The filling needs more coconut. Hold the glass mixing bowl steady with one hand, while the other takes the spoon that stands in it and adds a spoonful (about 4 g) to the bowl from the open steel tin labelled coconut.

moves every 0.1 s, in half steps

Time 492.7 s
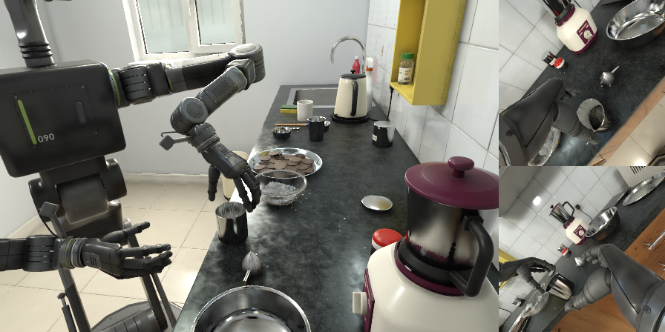C525 R438603388579509560561499420096t515489623i521604625m504604625r488605622l472600605e324570345 L477598413500600499413500549095t515508624i521398625m504398626r487397622l472400604e492530494

L494500499
L498496500500500500500
L498496500
hold
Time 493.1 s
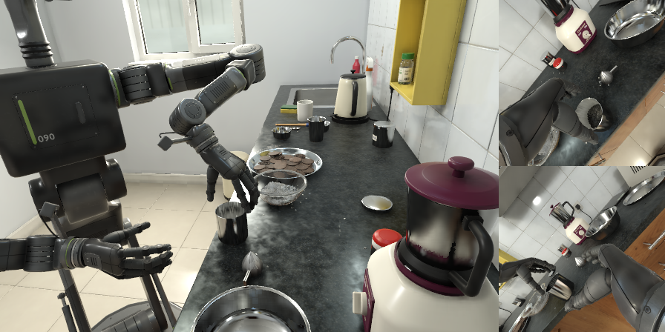C525 R438603388579509560561499420096t515489623i521604625m504604625r488605622l472600605e324570345 L477599413500600499413500549095t515508624i521398625m504398626r487397622l472400604e492530494

hold
hold
hold
hold
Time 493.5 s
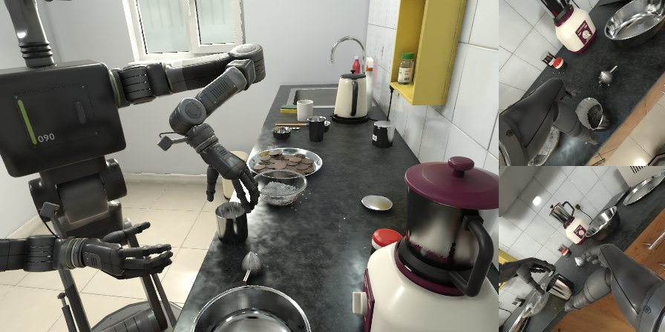C525 R438603388579509560561499420096t515489623i521604625m504604625r488605622l472600605e324570345 L477599413500600499413500549095t515508624i521398625m504398626r487397622l472400604e492530494

hold
hold
L498508500
L498520500
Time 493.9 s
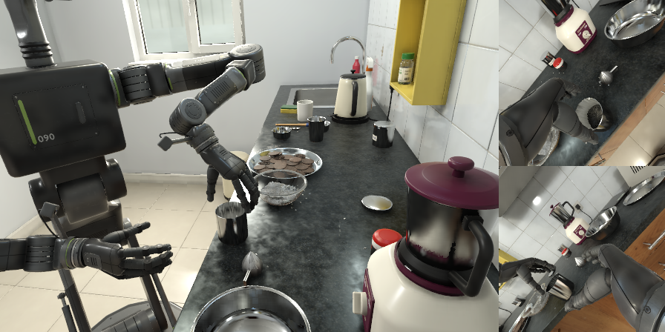C525 R438603388579509560561499420096t515489623i521604625m504604625r488605622l472600605e324570345 L477599413500600499413500549095t515508624i521398625m504398626r487397622l472400604e492531494

L498534500
L498540500
L500538500502500500500
L500530500
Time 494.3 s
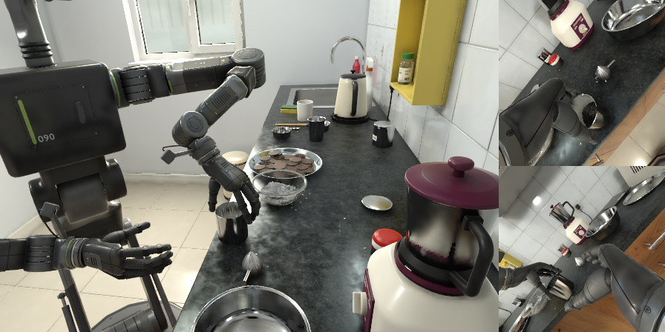C525 R438603388579509560561499420096t515489623i521604625m504604625r488605622l472600605e324570345 L477606413500600500413500549095t515508624i521398625m504398626r487397622l472400604e492534492

L498520500
L496512501
L496506501
hold
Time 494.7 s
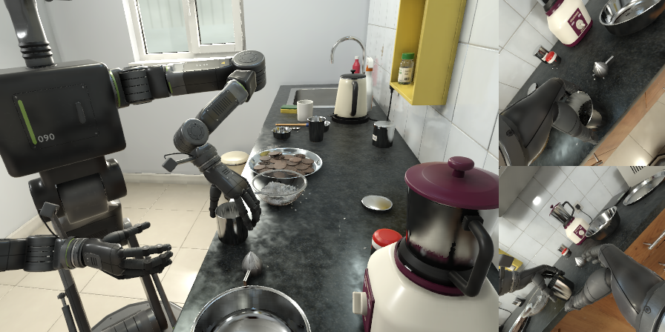C525 R438603388579509560561499420096t515489623i521604625m504604625r488605622l472600605e324570345 L477611413500600500413500549095t515508624i521398625m504398626r487397622l472400604e492535491

hold
R498498500
hold
hold
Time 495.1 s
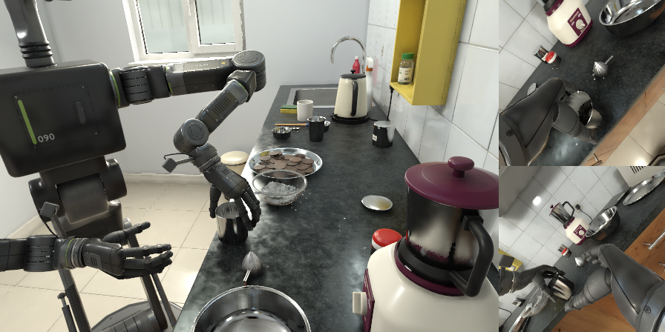C525 R438603388579509560561499420096t515489623i521604625m504604625r488605622l472600605e324570345 L477611413500600500413500549095t515508624i521398625m504398626r487397622l472400604e492535491

Li500499500r500501500l500501501
Lt500499500i500505500m500506500r500507500l500506503
Li500510500m500511500r500512500l500510504
Lm500511500r500512500
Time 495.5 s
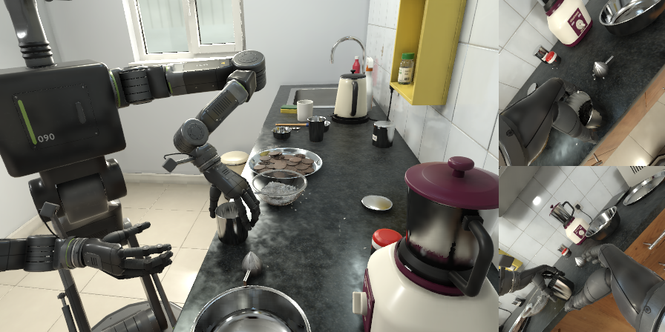C525 R439603388579509560561499420096t515489623i521604625m504604625r488605622l472600605e324570345 L477611413500600500413500549089t515508624i521404627m504403626r487404622l472405607e492535491

Lm500512499r500512500l500509502
Li500506499m500512500r500512500l500508501
Li500511500m500510500r500505500l500507500
Li500511500m500498500r500505500
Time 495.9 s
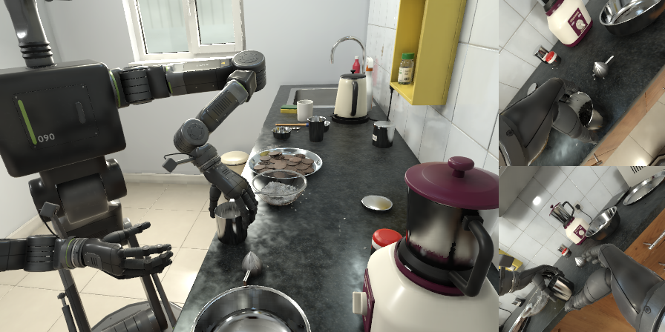C525 R439603388579509560561499420096t515489623i521604625m504604625r488605622l472600605e324570345 L477611413500600500413500549080t515508624i521411626m504414625r487417622l472415609e492535491

Lt500491502i500499500m500500499r500499500l500499500
Lt500482503i500499500m500502499
Lt501475503i500504500m500506499
Lt501481502i500509500m500508499
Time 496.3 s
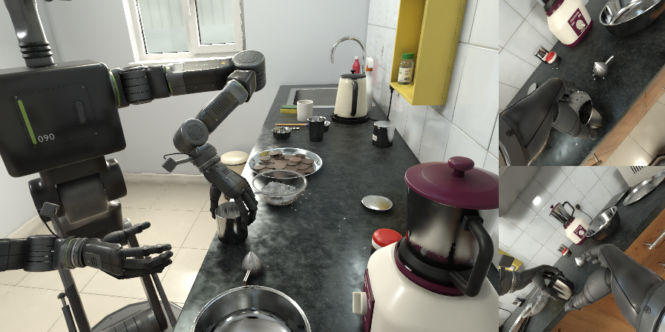C525 R438603388579509560561499420096t515489623i521604625m504604625r488605622l472600605e324570345 L477611413500600500413500549072t515500626i521413626m504412625r487417622l472415609e492535491

Li500512500m501511499r500501500
Lt500487501
Lt499487501
hold
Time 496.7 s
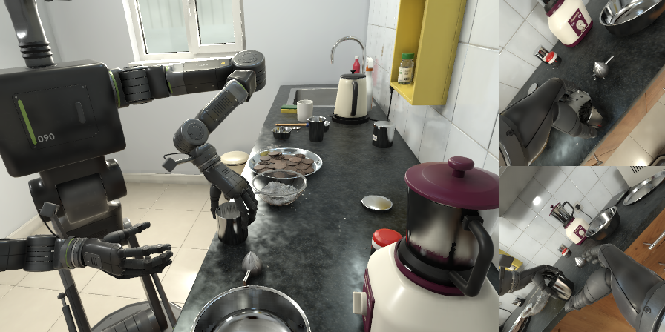C525 R438603388579509560561499420096t515489623i521604625m504604625r488605622l472600605e324570345 L477611413500600500413500549071t515499626i521413626m504412625r487417622l472415609e492535491

hold
hold
hold
hold
hold
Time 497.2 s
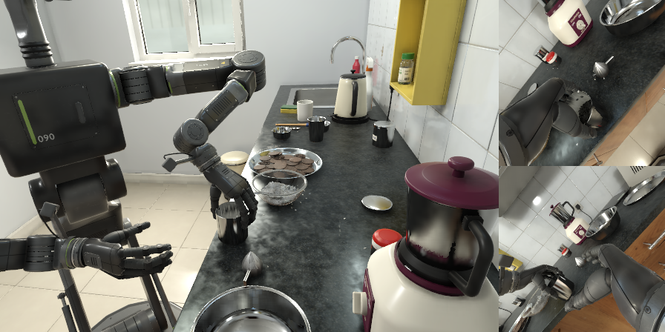C525 R438603388579509560561499420096t515489623i521604625m504604625r488605622l472600605e324570345 L477611413500600500413500549071t515499626i521413626m504412625r487417622l472415609e492535491

L500498498
L505496497
L519494492500498500500
L536492486500496500500
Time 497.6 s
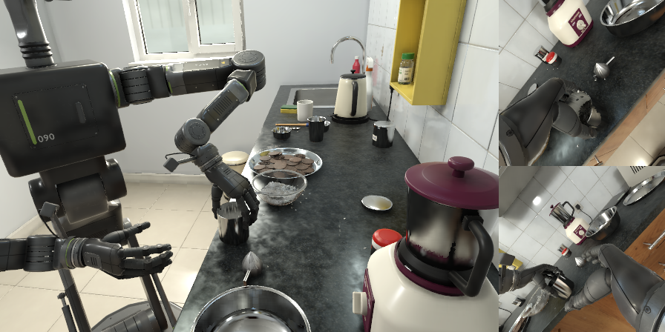C525 R438603388579509560561499420096t515489623i521604625m504604625r488605622l472600605e324570345 L478611413500600500413500549071t515499626i521414626m504413625r487417622l472415609e492535491

L549492481500496500500
L561492478500494500500
L567494479500492500500
L569496481498492498500
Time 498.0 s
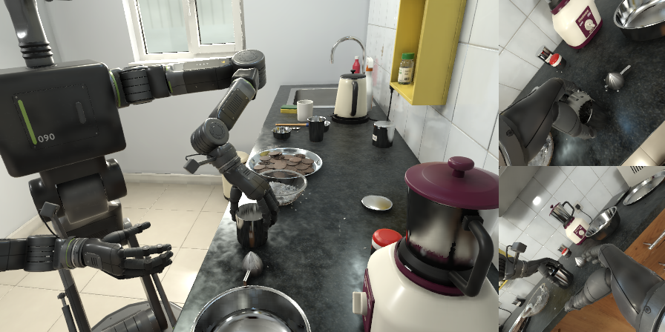C525 R439603388579509560561499420096t515489623i521604625m504604625r488605622l472600605e324570345 L491610408499600501411499545071t515499626i521414626m504413626r487417622l472415609e492535491

L574496484498492498500e500494498
L577496487500490498500
L576494493500490500500
L576494502500490500500
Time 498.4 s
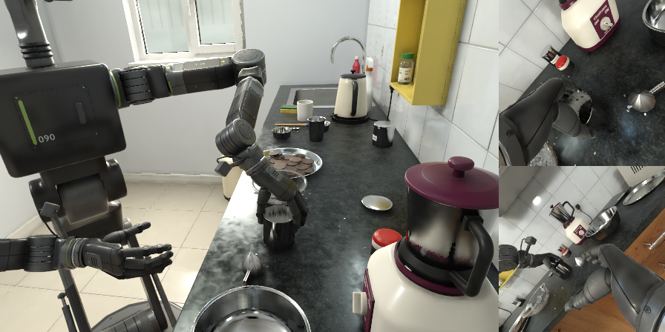C525 R439603388579509560561499420096t515489623i521604625m504604625r488605622l472600605e324570345 L506610406500600500408500540071t515499626i521414626m504413626r487417622l472415609e492534490

L575496514500488498500t501487501
L573496523500486498500
L570496530500486498500
L567496532500486498500
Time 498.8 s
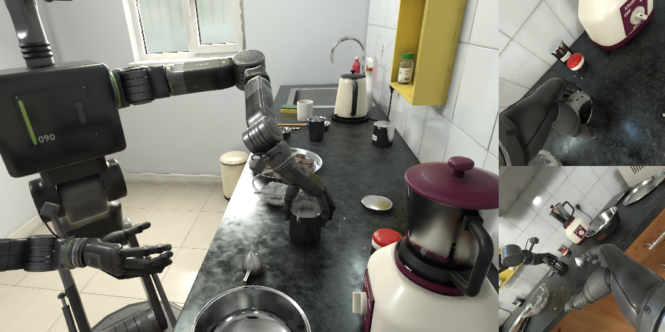C525 R439603388579509560561499420096t515489623i521604625m504604625r488605622l472600605e324570345 L522610409500600500405500532070t515499626i521414626m504413626r487417622l472415609e492535492

L561496534500488500500
L550496534500490500500e499498513
L542498534e499496513
L534498532500496498500
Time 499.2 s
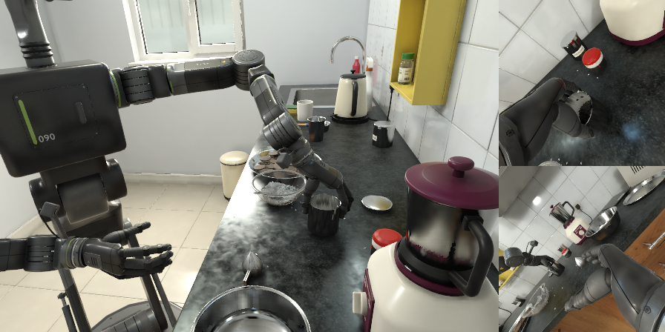C525 R439603388579509560561499420096t515489623i521604625m504604625r488605622l472600605e324570345 L536610417499600500403499524070t516499626i521414626m504413626r487418622l472415609e492535495

L526498527500496498500
L518500518
L510500510
L504500507
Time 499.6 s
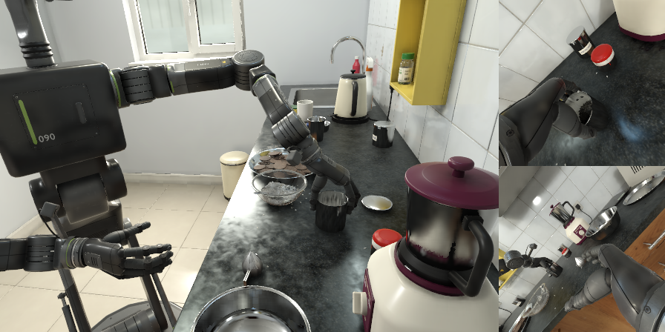C525 R439603388579509560561499420096t515489623i521604625m504604625r488605622l472600605e324570345 L541611421500600500402500522070t516499626i521414626m504413626r487418622l472415609e492535498

hold
hold
hold
Lt499488501
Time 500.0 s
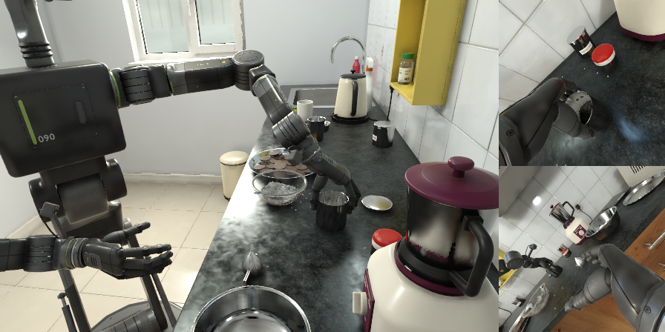C525 R438603388579509560561499420096t515489623i521604625m504604625r488605622l472600605e324570345 L541611421500600500403500522071t516499625i521414626m504413626r487418622l472415609e492536498

hold
hold
hold
hold
